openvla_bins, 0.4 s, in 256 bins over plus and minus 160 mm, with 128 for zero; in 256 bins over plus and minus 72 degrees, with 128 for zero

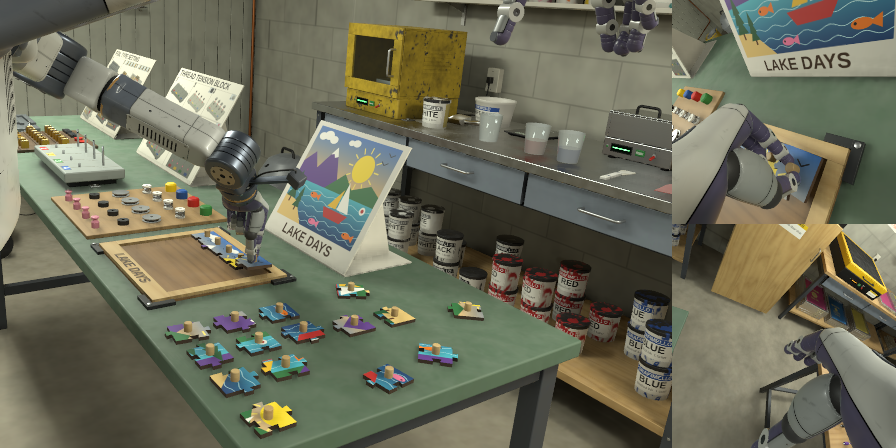R 204 -172 605, -7 95 31, 96 -1 27, 96, tips 15 -12 123, 21 106 124, 4 106 125, -13 107 122, -28 104 102. L -151 53 1212, -7 95 31, -10 30 -95, 2, tips 15 -33 124, 16 -55 126, 7 -45 63, -10 -43 56, -22 -42 51. Camera 478, 7 -95 -31

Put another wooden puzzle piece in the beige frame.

128 128 128 128 128 128 255 128 128 128 128 128 128 128 128 128 128 128 128 128 128 128 127 132 130 128 128 128 0 128 128 128 128 128 128 128 128 128 128 128 128 128 128 128
